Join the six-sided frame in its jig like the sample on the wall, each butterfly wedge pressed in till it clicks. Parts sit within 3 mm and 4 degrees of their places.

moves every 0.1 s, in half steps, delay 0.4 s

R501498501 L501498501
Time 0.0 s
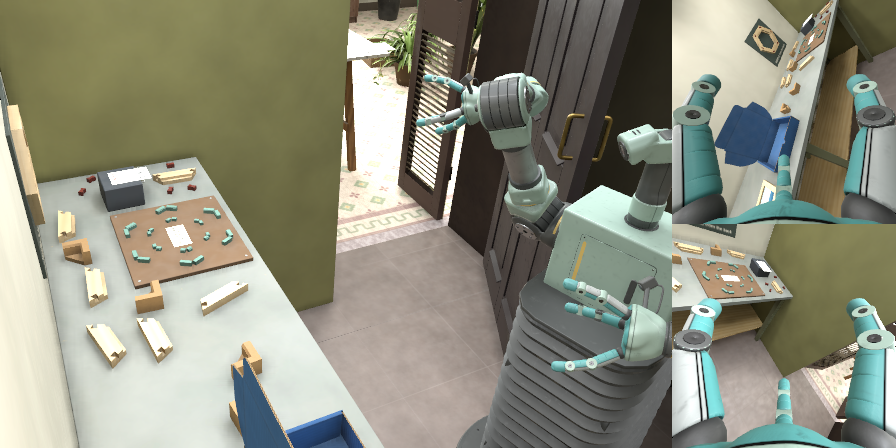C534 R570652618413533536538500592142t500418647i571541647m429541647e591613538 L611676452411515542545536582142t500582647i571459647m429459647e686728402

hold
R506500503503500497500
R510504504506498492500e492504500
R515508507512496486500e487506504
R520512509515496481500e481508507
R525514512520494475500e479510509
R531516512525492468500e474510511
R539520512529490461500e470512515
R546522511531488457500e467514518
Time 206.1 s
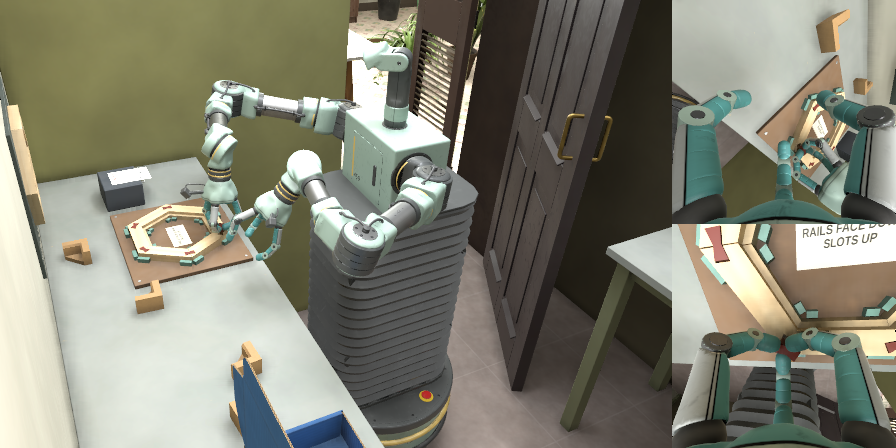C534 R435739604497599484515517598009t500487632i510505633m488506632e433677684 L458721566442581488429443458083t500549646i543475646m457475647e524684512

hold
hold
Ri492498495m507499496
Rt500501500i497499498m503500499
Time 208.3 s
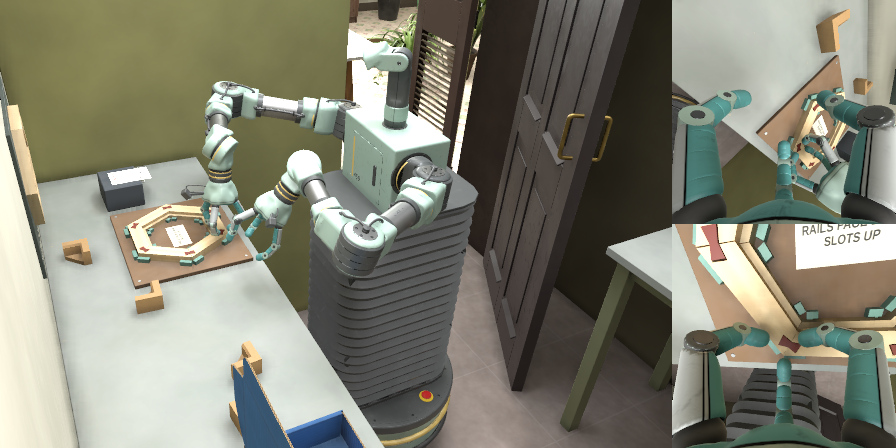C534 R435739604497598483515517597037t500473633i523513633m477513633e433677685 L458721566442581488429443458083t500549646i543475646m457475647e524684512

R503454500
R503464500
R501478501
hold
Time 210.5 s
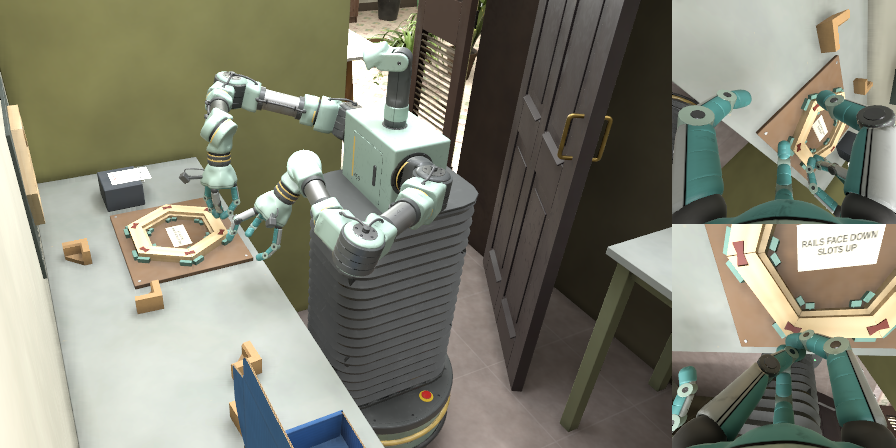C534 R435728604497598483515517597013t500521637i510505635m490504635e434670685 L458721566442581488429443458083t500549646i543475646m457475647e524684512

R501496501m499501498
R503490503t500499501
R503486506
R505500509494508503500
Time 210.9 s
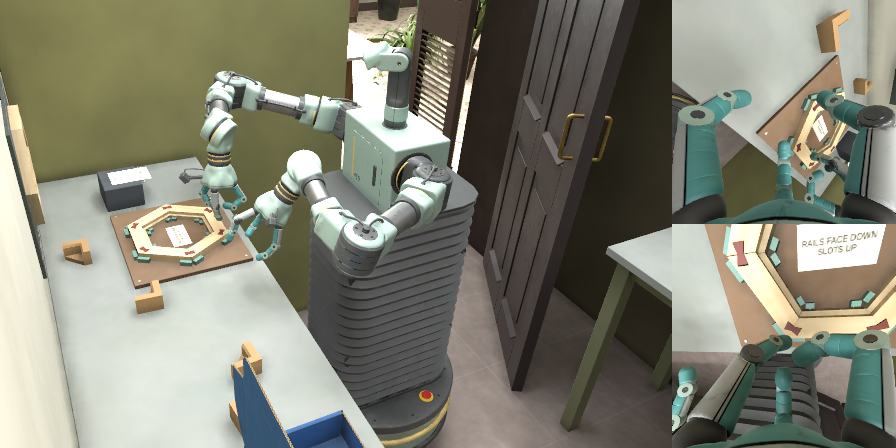C534 R435728604497598483515517597010t500502646i516509610m484509611e434670685 L458721566442581488429443458083t500549646i543475646m457475647e524684512

R508522514487518504500
R508540517480524505500
R507542516480524505500
R507536510484518504500
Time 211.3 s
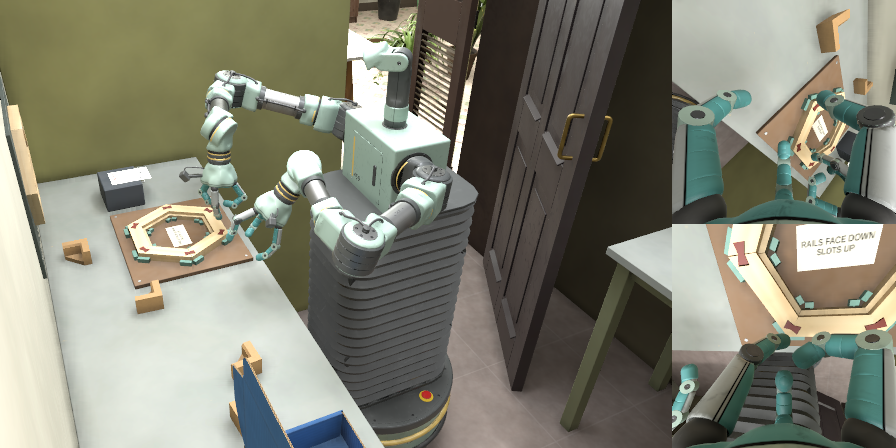C534 R435727605497598483515517597009t500500647i516509608m483510608e434670685 L458721566442581488429443458083t500549646i543475646m457475647e524684512

R506528506490510501500
R504524502
R501522501
R501524501
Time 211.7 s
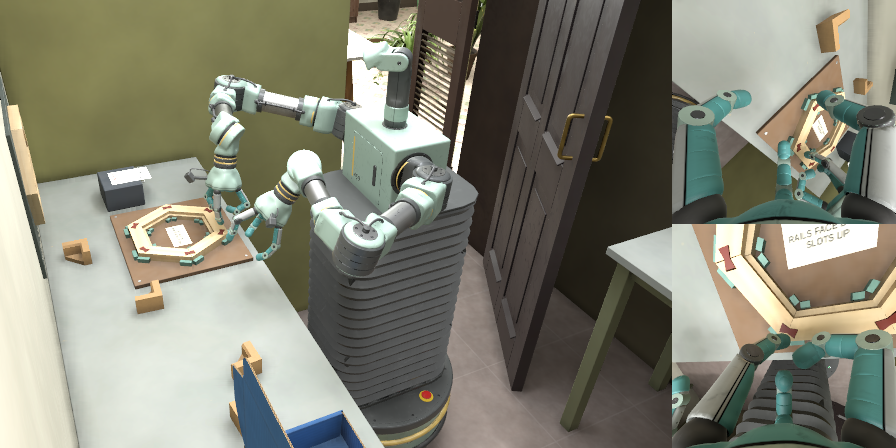C534 R436734607491596473528529591009t500500647i516509608m483510608e433677693 L458721566442581488429443458083t500549646i543475646m457475647e524684512

R501526501
R503528503
R503534503
R504538504t500498501
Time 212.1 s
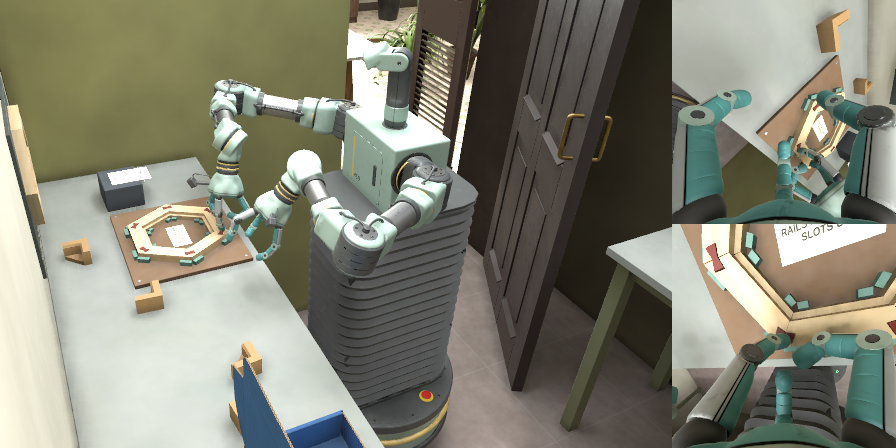C534 R436738607490595471530531590009t500500647i516509608m483510608e432680694 L458721566442581488429443458083t500549646i543475646m457475647e524684512

R504540504t500497502
R504540507506502497500
Rt500497503
hold
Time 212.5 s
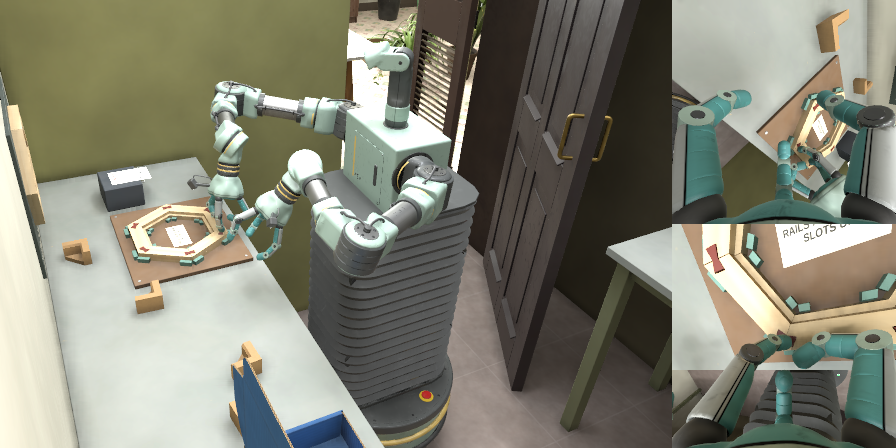C534 R436739607489594469529533590011t500502645i516509608m483510608e432681694 L459721566442580488429443458083t500549646i543475646m457475647e524684512

Rt500496504
hold
R504536507
R504528507t500496505
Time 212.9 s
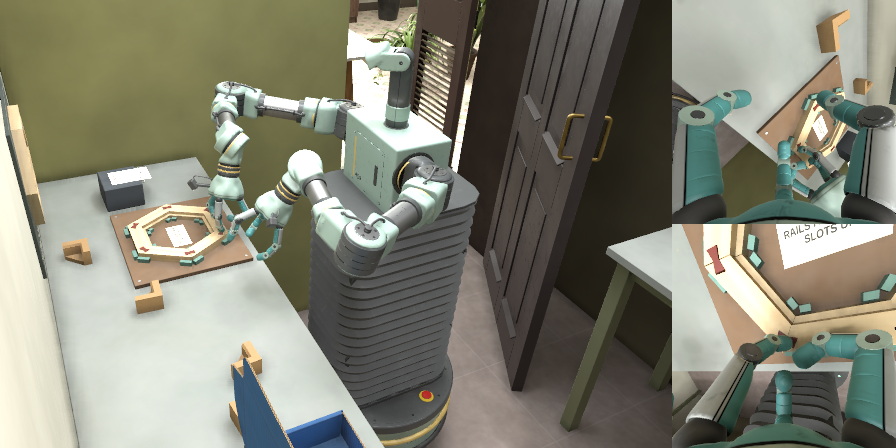C534 R436739606488594469529533590011t500503644i516509608m483510608e432682694 L459721566442580488429443458083t500549646i543475646m457475647e524684512

R505516509t500495505
R505502509t500494506
R503490506t500494505
R501482501t500494504
R497480494t500494503
R492480480500508500500t500501499
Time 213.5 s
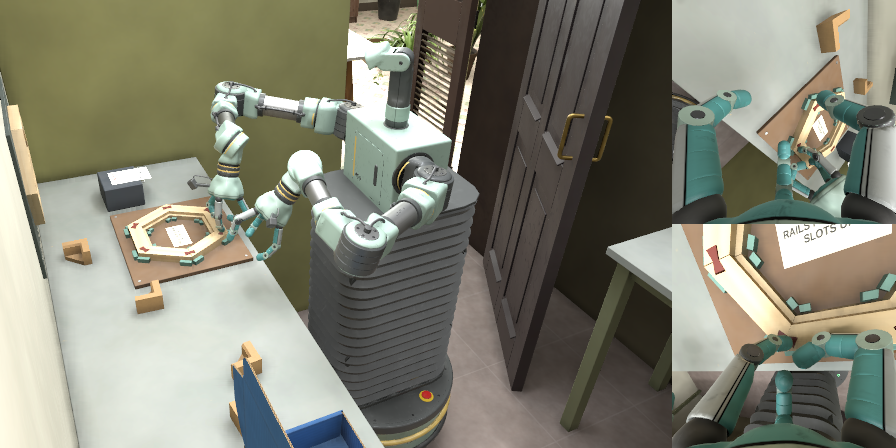C534 R436739607489595470530532590011t500502645i516509608m483510608e432681694 L458721566442580488429443458083t500549646i543475646m457475647e524684512

R482484467500516500500t500504497
R470488448500526500500
R462490437500534500500
R458494430500540500500
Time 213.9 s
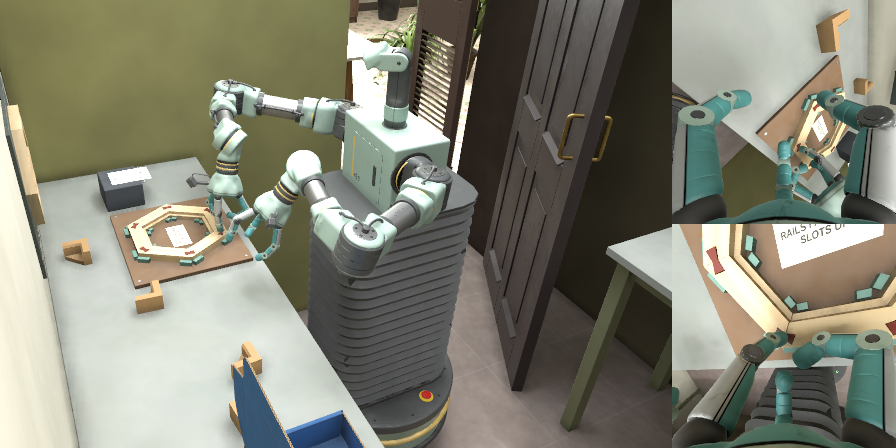C534 R435737607490595471530531590012t500496650i516509608m483510608e432679694 L458721566442581488429443458083t500549646i543475646m457475647e524684512

R455494427500542500500
R457496428499540501500
R461500433499538501500
R472506450500528503500
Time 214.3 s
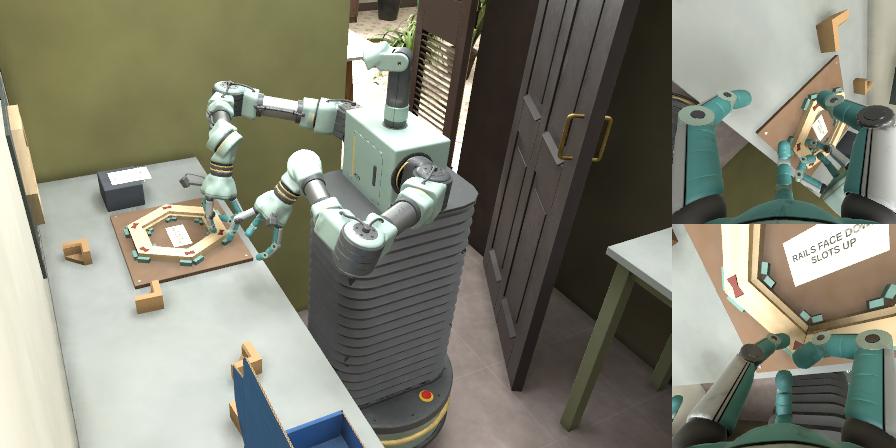C534 R431735599487595473542530585009t500500647i516509608m483510608e432678685 L458721566442581488429443458083t500549646i543475646m457475647e524684512

R481510468
R492516486499506501500
R496520496
R500524500
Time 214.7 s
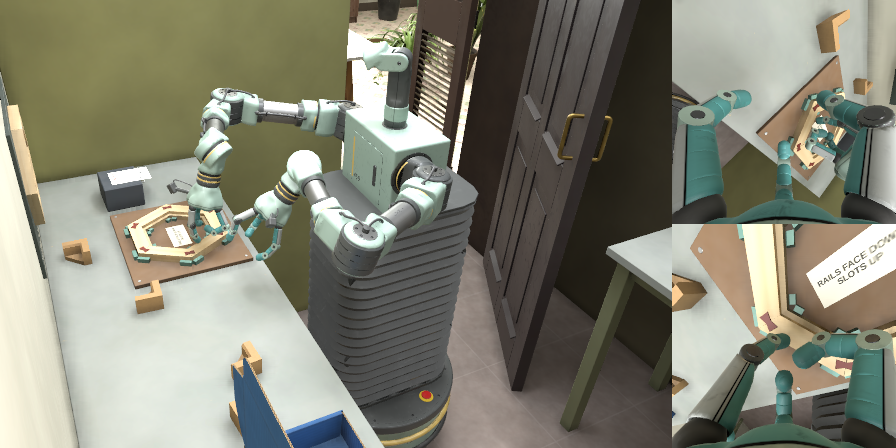C534 R423735586481595477562530573009t500500647i516509608m483510608e434678671 L458721566442581488429443458083t500549646i543475646m457475647e524684512

R501524501
R503528503
R503536503
R501538504
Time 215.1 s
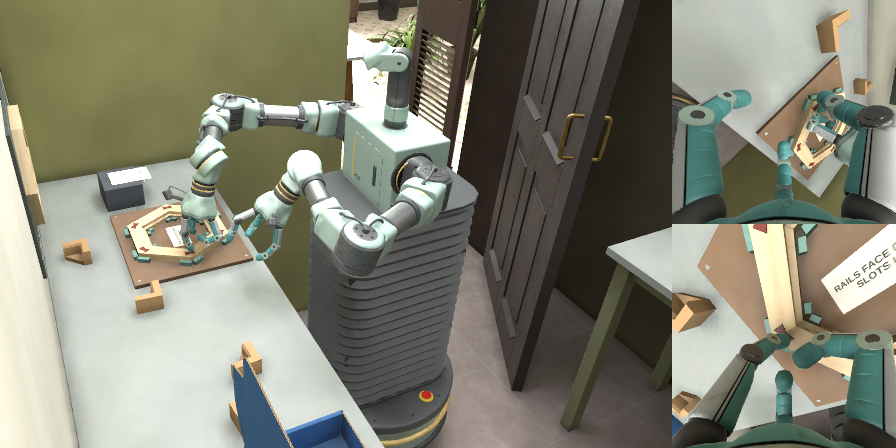C534 R420738582478595478567531568009t500500647i516509608m483510608e435680665 L458721566442581488429443458083t500549646i543475646m457475647e524684512

R503540506t500496502
R503540506
R504540507
Rt500497503
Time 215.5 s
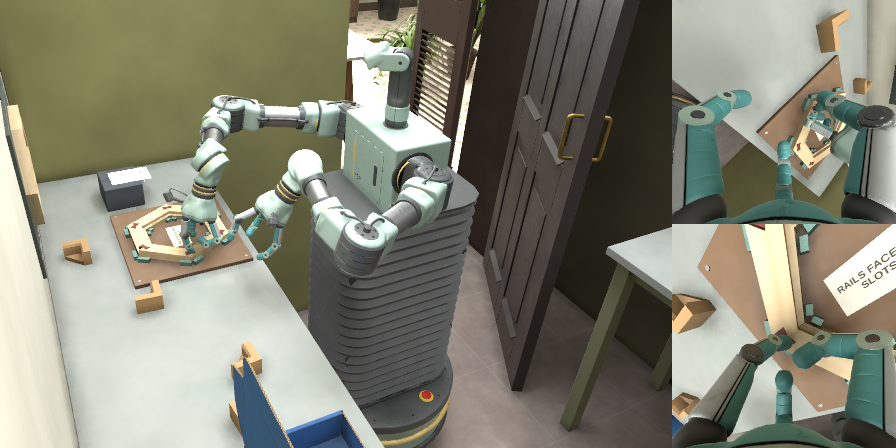C534 R420739581477594477566533567011t500503645i516509608m483510608e434681665 L459721566442580488429443458083t500549646i543475646m457475647e524684512

Rt500496504
Rt500496505
R504536507t500495505
R504528507t500495506
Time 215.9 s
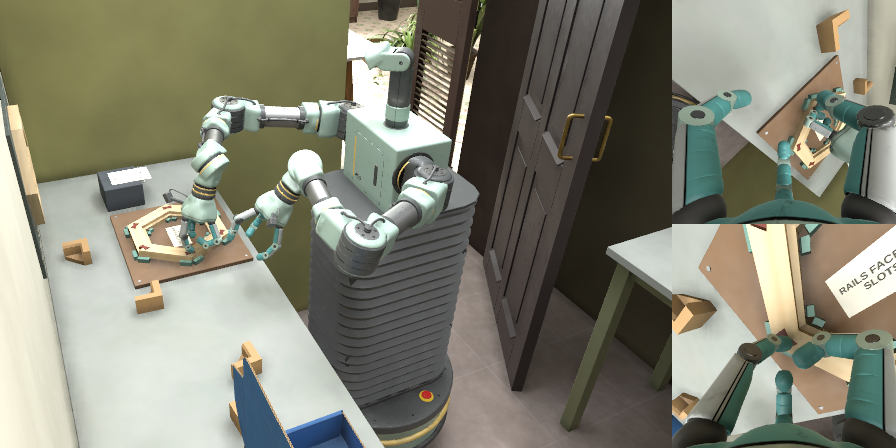C534 R419739581476594476566533567011t500503643i516509608m483510608e434681665 L459721566442580488429443458083t500549646i543475646m457475647e524684512

R504518507
R504502507t500494506
R503490506t500492506
R498484504t500492505
R494482503t500493504
R484480504t500499500
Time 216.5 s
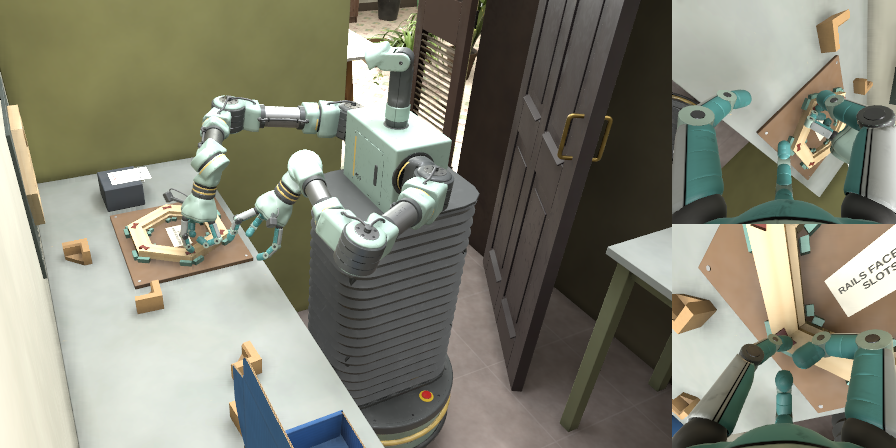C534 R420739581477595477566533567011t500503645i516509608m483510608e434681665 L459721566442580488429443458083t500549646i543475646m457475647e524684512

R469482505500504500500t500503498
R450488506500506500500t500505496
R433492505500510500500
R416496508500512500500t500502498
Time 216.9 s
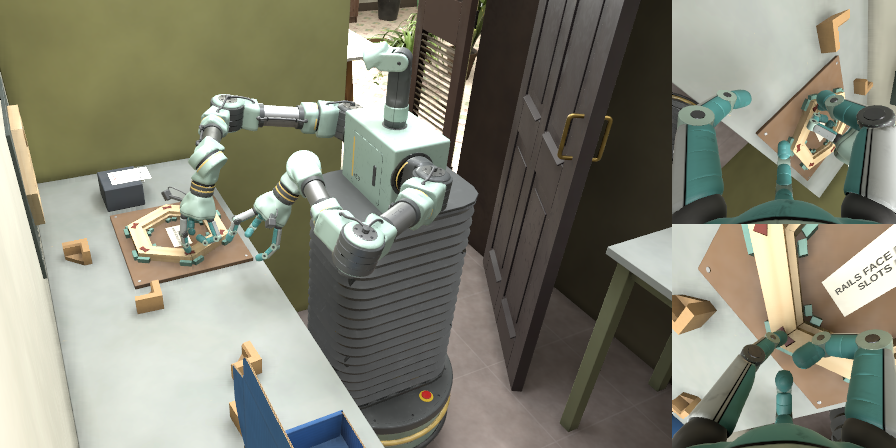C534 R419737582478595478567531568012t500495651i516509608m483510608e435679665 L458721566442581488429443458083t500549646i543475646m457475647e524684512

R404496509500514500500
R405498510500514500500
R416498508500512503500
R442504506500508503500
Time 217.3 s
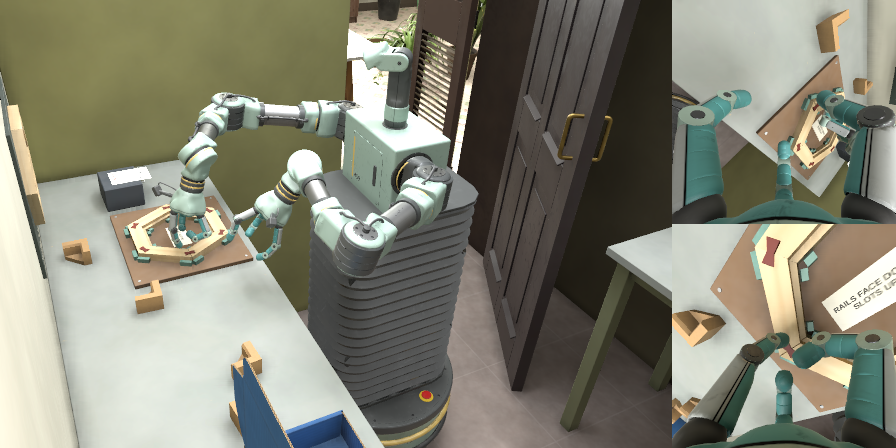C534 R409735582478595479570531565010t500500647i516509608m483510608e435679664 L458721566442580488429443458083t500549646i543475646m457475647e524684512

R465508503
R486516502
R496520504
R501524504
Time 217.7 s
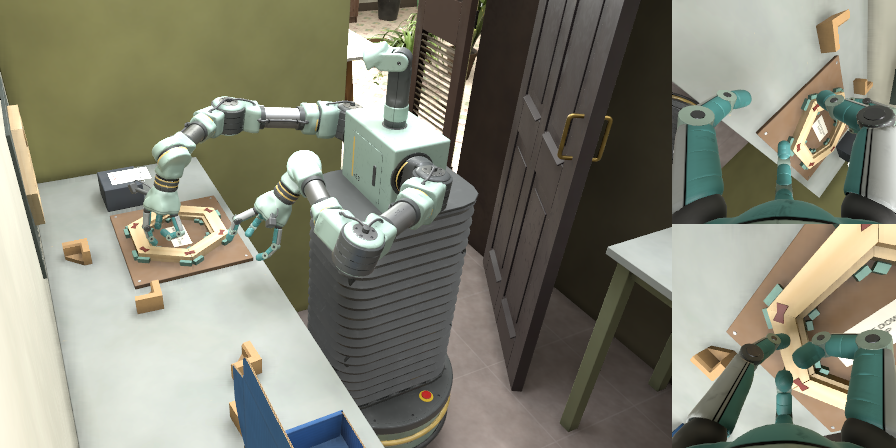C534 R395735583477595481574530560009t500500647i516509608m483510608e436680660 L458721566442581488429443458083t500549646i543475646m457475647e524684512

R503526503
R503528503
R503536503
R503540503
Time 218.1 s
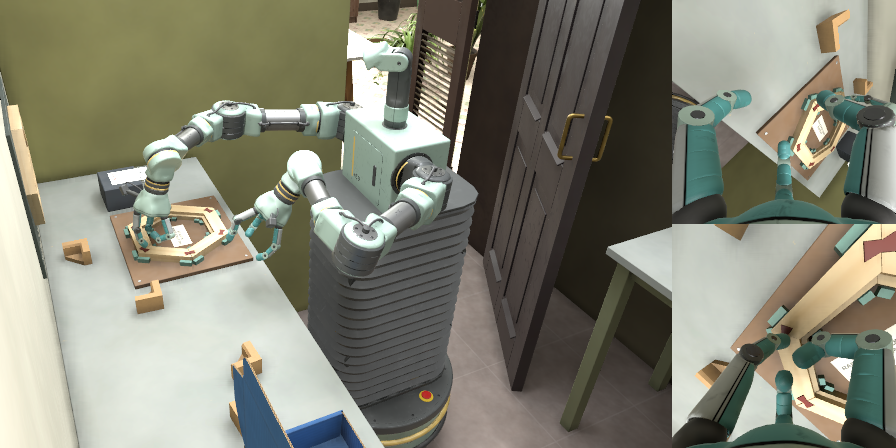C534 R390738584476595482575531559009t500500647i516509608m483510608e436682658 L458721566442581488429443458083t500549646i543475646m457475647e524684512

R503540503
R504540504
R504540504
Rt500497503
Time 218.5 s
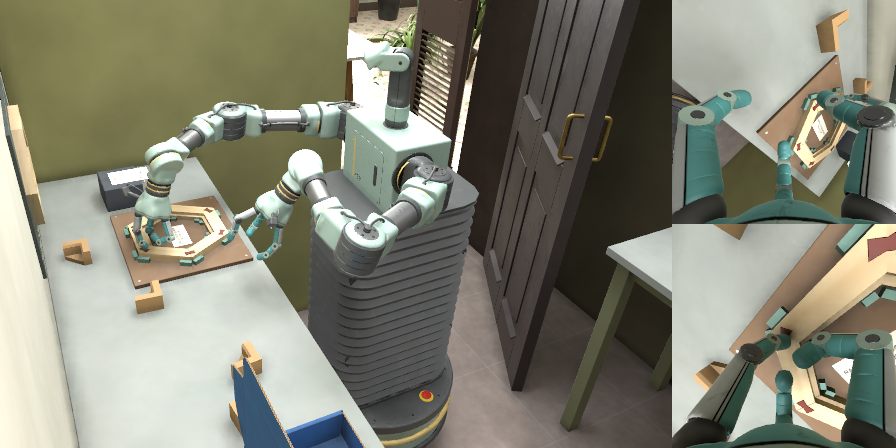C534 R390739583474595480574533558010t500501645i516509608m483510608e436683658 L459721566442580488429443458083t500549646i543475646m457475647e524684512

hold
Rt500496504
R506538506
R506528506
R506518506t500495504
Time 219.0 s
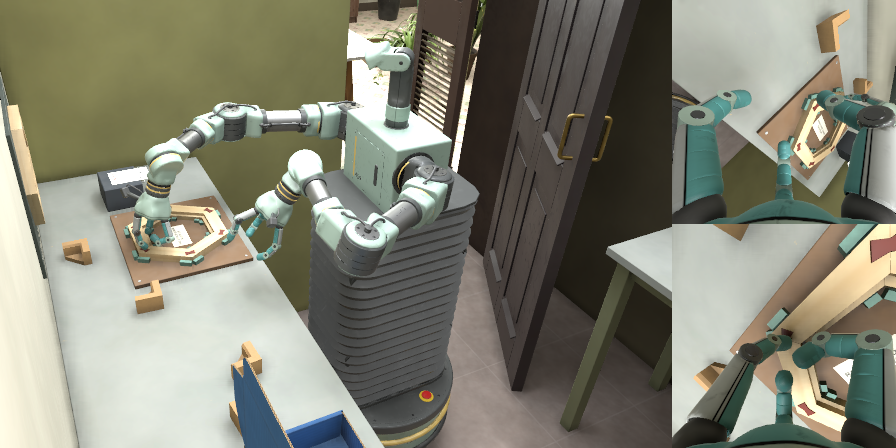C534 R389739583473594480574533558011t500502645i516509608m483510608e436683658 L459721566442580488429443458083t500549646i543475646m457475647e524684512

R504504504t500495504
R504490504t500495504
R503484506
R500480508t500495503
R494478520500504500500t500500499
R489480535500506500500t500503498
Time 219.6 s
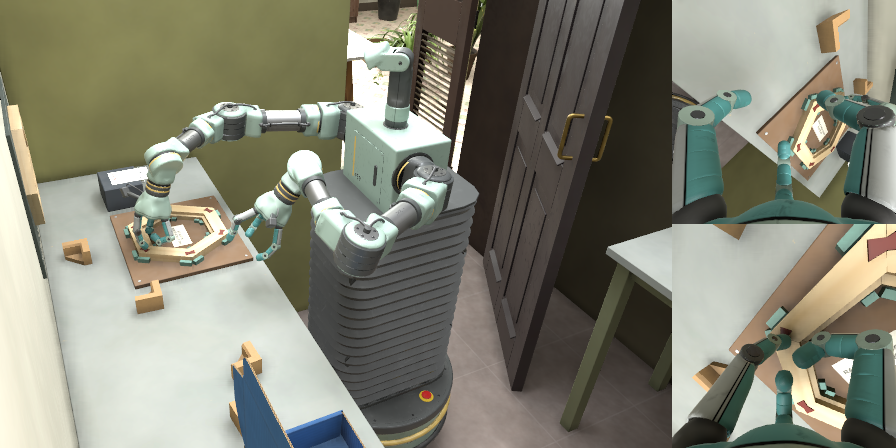C534 R390739584475595481575532558010t500501646i516509608m483510608e436683658 L458721566442581488429443458083t500549646i543475646m457475647e524684512

R480486552500510500500t500503497
R473492564500512500500
R464494578500516500500t500501499
R460494588500518500500
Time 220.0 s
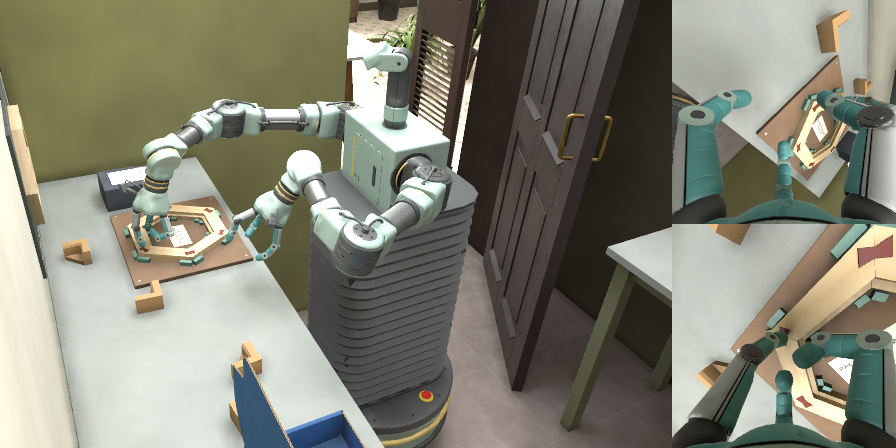C534 R389736585475595482576531558011t500497649i516509608m483510608e436681659 L458721566442581488429443458083t500549646i543475646m457475647e524684512

R461496590500518500500 L501498501
R465500580500516500500
R476506556500510500500
R486510535500506500500
